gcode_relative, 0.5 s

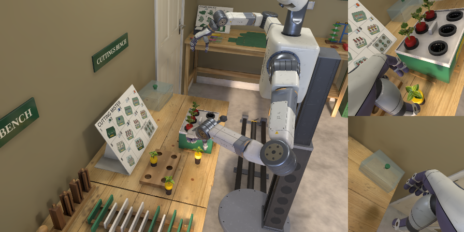R 500 -383 1181, 0 0 -100, 100 0 0, 65, tips 15 7 125, 21 87 125, 4 87 125, -12 88 122, -27 88 109. L 368 214 931, -12 -24 -96, -77 63 -5, 68, tips 15 -6 124, 23 -89 126, 6 -88 125, -10 -40 66, -21 -39 59. Base. Camera 227 1280 1771, 21 -81 -54, -96 -26 2

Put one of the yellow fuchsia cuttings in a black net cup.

T2 G91 G1 X0.5 Y1.2 Z-46.6 A0.4 B0.2 C0.0 S59.8
T2 M100 (thumb) -0.1 -5.5 0.0
T2 M100 (index) 0.0 4.2 0.0
T2 M100 (middle) 0.0 6.2 0.0
